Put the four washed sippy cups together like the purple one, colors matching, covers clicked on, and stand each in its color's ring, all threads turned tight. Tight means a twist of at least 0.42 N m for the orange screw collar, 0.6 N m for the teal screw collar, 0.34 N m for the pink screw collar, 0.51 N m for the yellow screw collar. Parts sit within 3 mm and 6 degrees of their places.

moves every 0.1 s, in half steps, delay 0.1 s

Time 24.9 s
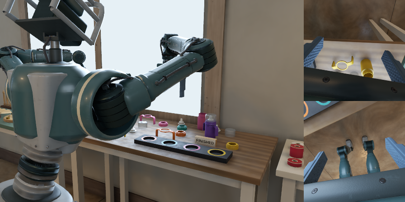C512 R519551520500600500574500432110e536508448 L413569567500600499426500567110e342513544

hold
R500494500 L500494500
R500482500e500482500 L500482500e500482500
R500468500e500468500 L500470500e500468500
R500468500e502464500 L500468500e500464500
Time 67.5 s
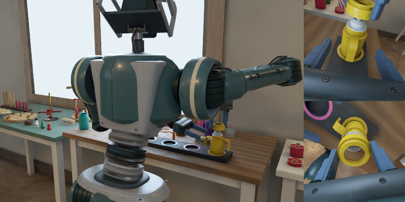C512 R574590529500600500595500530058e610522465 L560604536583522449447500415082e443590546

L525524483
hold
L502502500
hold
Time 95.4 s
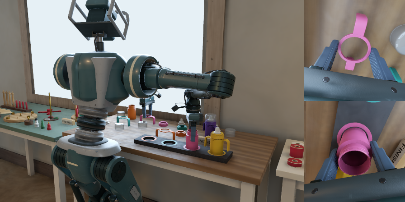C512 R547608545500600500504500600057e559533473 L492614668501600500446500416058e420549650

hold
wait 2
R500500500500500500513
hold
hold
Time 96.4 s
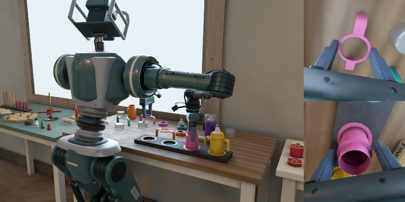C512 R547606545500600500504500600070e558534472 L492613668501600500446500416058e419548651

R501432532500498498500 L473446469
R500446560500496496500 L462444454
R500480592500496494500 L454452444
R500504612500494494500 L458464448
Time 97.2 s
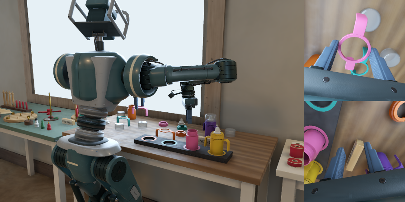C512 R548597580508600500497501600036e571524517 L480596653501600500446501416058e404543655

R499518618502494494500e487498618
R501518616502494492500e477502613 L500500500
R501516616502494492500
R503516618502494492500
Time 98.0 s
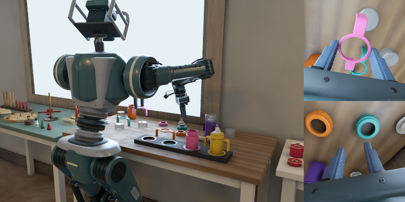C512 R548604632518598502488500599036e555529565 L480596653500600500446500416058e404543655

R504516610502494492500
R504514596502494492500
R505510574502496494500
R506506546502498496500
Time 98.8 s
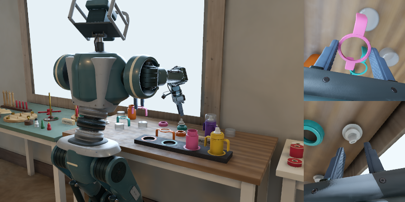C512 R549608658524597504484500599036e534537583 L480596653501600500446500416058e404543655

hold
hold
R502500500500490498500
R502500500502480498500
R502502500502470496500
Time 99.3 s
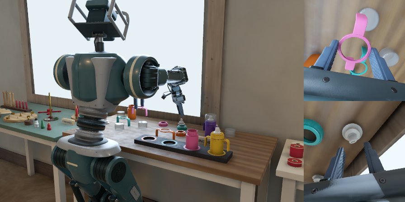C512 R549608658524597505478500598036e536537582 L480596653501600500446500416058e404543655

R504502500502458494500
R504502502502444494500
R504502502504434494500
R502504502506428494500
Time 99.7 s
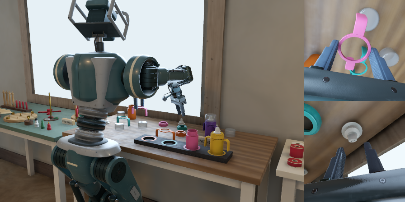C512 R550608659524596516445500584036e543536577 L480596653501600500446500416058e404543655

R502504502506424494500
R500504504508424494500e535500467
R498506502508424496500
R498506500508424496500
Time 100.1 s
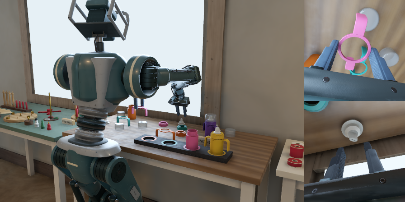C512 R550609659514593533409500540036e551536570 L480596653501600500446500416058e404543655

R498504500510424498500
R496502500508428500500
R498502500508436500500
R498508498506448500500
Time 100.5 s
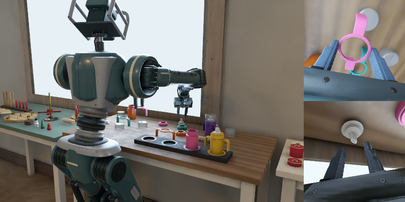C512 R549610659494591541401500486036e555541564 L480596653501600500446500416058e404543655

R498514498504462500500
R498526500504478500500
R498534500502492500472
R500524500
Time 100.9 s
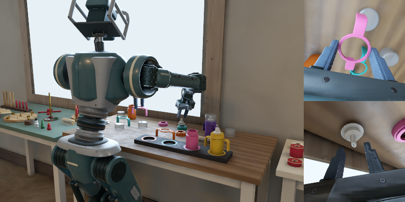C512 R549615659484590541407500463036e554546564 L480596653501600500446500416058e404543654

hold
hold
hold
hold
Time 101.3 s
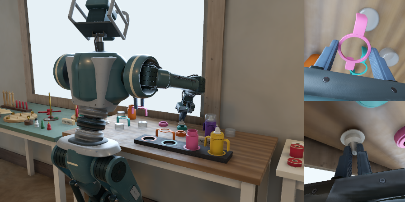C512 R549617659484590541407500463010e553547564 L480596653501600500446500416058e404543655

hold
R500500500500500500497
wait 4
R496482494500498500500 L505496476
R489462486500494500500 L510492448
R477444465500488500500 L517486419
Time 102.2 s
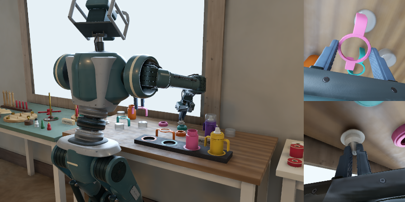C512 R548612657483590541408500461010e555544563 L481595648501600500446500416058e406543654

R462438444500482500500 L522482397
R451436430500476500500 L525480385
R445438420498474500500e536458441 L525480381498498502500
R441440416498472500500e530460445 L525480379
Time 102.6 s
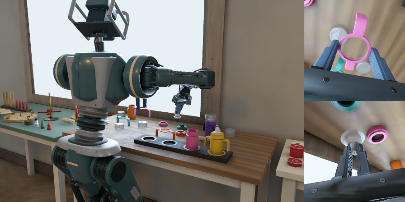C512 R538599643477590538415501447010e564536551 L486591624500600500447500415058e417543652

R441442418500472500500e526466445 L525480381
R441440418500472502500 L525480381
R443440416498472502500 L525480381
R447446422498472500500 L525480385e584472457
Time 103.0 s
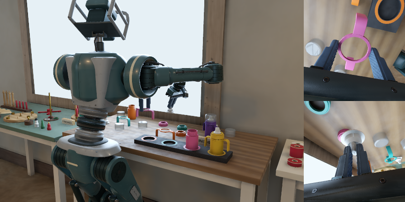C512 R525585625470590532428501430010e569529539 L491586597500600500447500415058e435542645

R451452430498476500500 L522482391e576462457
R462462446498482500500 L518486411
R475474463500486500500 L512490438
R487488481 L507494470
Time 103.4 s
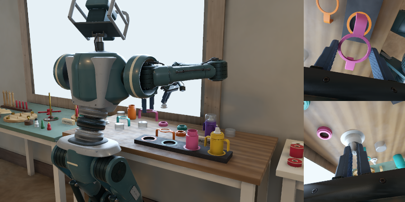C512 R517577613466590527439501421010e570526533 L495583578500600500447500415058e449536636

L502498492
hold
R500500502
hold
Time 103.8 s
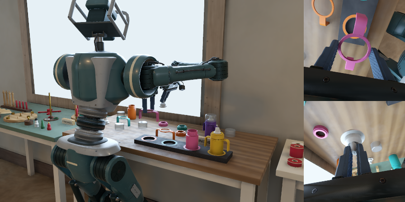C512 R516577613465590527440501420010e570526532 L495583577500600500447500415058e449536636

B500497500
B500493500
B500488500
B500484500
B500479500
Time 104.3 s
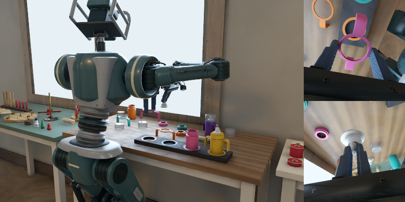C512 R519577611466590527440501420010e574526530 L498583575500600500447500415058e453536633

B500475500
B500472500
B500469500
B500466500
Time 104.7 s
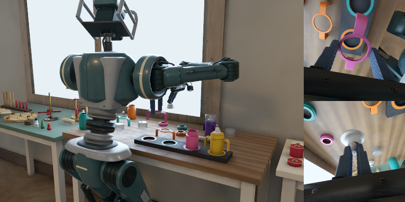C512 R529577605465590527440501420010e584526523 L508583569500600500447500415058e464536627

B500465501
B500464501
B500463500
B501464500
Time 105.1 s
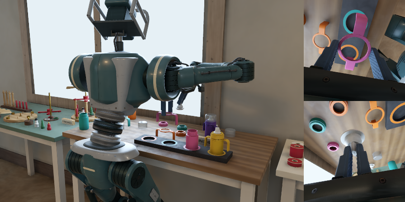C512 R542577597465590527440501420010e598526515 L521583560500600500447500415058e477536618

B501465500
B500467500
B500468500
B500471500
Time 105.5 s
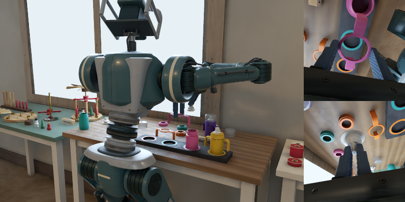C512 R555577589465590527440501420010e611526507 L534583552500600500447500415058e490536610

R500500500 B500475500
B500479500
B500482500
B500487500
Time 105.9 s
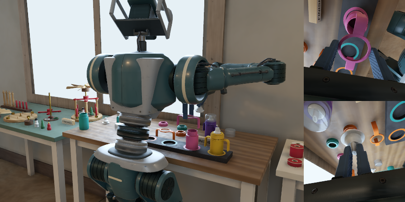C512 R564577583465590527440501420010e619526502 L543583547500600500447500415058e498536605

B500492500
hold
hold
hold
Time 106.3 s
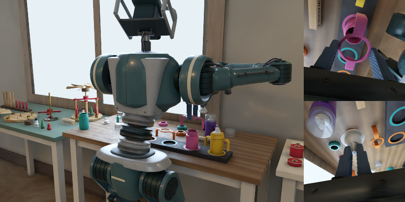C512 R567577581465590527440501420010e621526501 L546583545500600500447500415058e500536604

hold
hold
L500524500
L502548500
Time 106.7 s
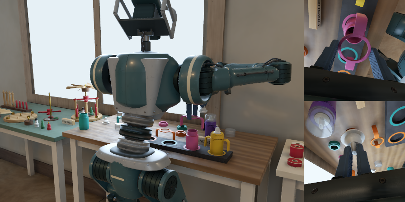C512 R566577581465590527440501420010e621526501 L546585545500600500447500415058e500537604

L502558498
L502554498
L500532500
L500510500
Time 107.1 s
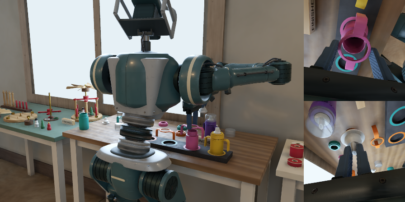C512 R566577581465590527440501420010e621526501 L546595545500600500447500415058e499542603

hold
hold
L500506500500502500500
L502514500
L502518500
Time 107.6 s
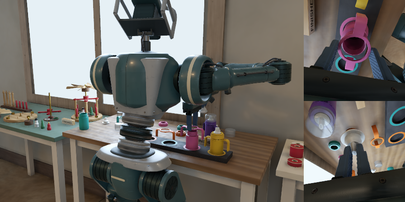C512 R566577581465590527440501420010e621526501 L546596545500600500447500415058e499542603

L500518500
L500518500
L500518502
L500518500
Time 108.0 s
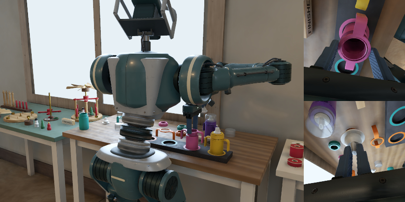C512 R566577581465590527440501420010e621526501 L546600545500600500446500416058e499545603

L500516500
L500508500
hold
L500500500
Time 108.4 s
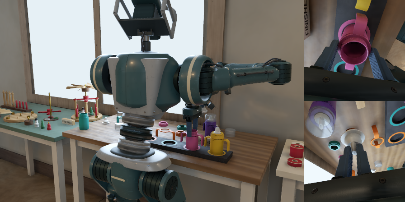C512 R566577581465590527440501420010e621526501 L546603545500600500446500416058e499546603

hold
L500500500500500500511
hold
hold
hold
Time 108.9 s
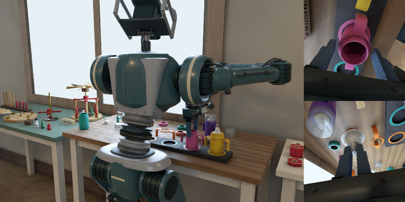C512 R566577581465590527440501420010e621526501 L546603545500600500446500416069e499546603

L500496500
L498478504
L494458512500500500513
L485458529
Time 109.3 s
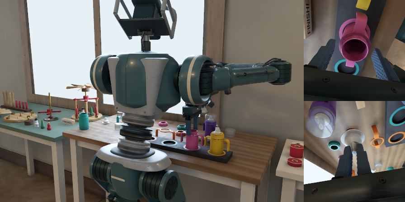C512 R566577581465590527440501420010e621526501 L546598546500600500446500416070e498543604

L478470545
L474484555
L474494559
L474500559
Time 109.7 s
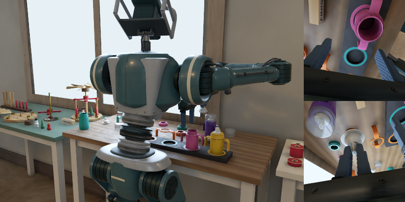C512 R566577581465590527440501420010e621526501 L541594556500600500446500416082e491541610

R500500500500498500500 L472502559
R496500496500490500500 L472502561
R492502490500478500500 L471502565
R489504482500464500500 L473506577
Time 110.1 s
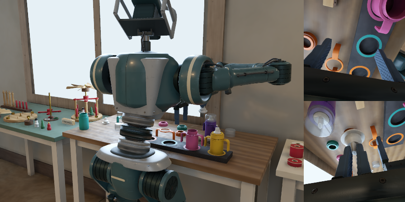C512 R566577580463590524447501415010e621526501 L534594571500600500446500416082e476540618

R485506475500448500500 L472512591
R481506469500432500500 L474522605
R479508465500422500500 L477528615
R480510461500418500500e491508534 L477530619
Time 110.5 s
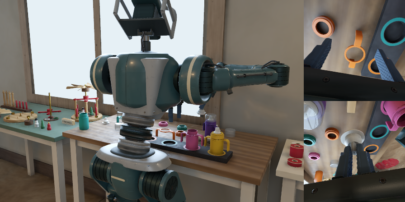C512 R562578574456590504493501400010e620529505 L529599594500600499446499416082e459541622

R480508459500414500500e488500538 L477530619
R482508459498412500500 L477530619
R484508459498414500500 L477530619
R484508461500414500500 L479528621
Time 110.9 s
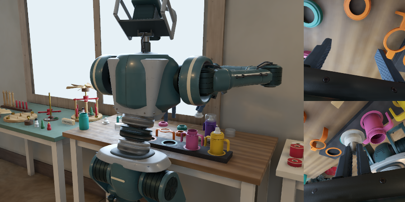C512 R558580566461590479548500412010e618530512 L524605617500600499446499416082e451542623

R486508461500414500500 L479528619
R487508463500414500500e478498545 L479528617
R489508466500414500500e478498541 L480528609
R489510466500414500500e474490543 L484524589
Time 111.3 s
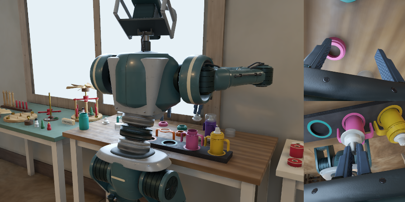C512 R554582557486590458595500468010e612530524 L519612646500600499447499416082e449544623

R489510468500414500500e474476539 L490516562
R489508470500414500500e470454539 L497506532
R489508470500416498500e466462539 L500502508502500500500
R489506472500416500500e469478535
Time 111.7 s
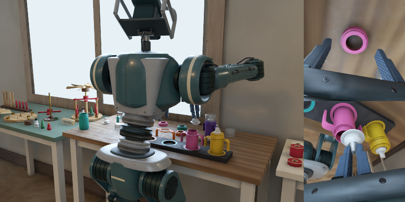C512 R552584550515590458595500532010e606523533 L518614654500600499446499416082e451545623

R489508476500418500500e469466531 L502500498502500500500
R489508480500428500500e471468527
R491504484500442500500e475486521
R492502488500458500500
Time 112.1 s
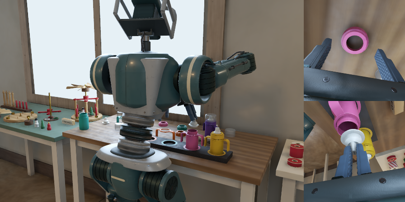C512 R549585545534590472563500577010e600518539 L518614654500600500446500416082e451545623

R496502494500474500500
R498502496498486500500
hold
R500500500
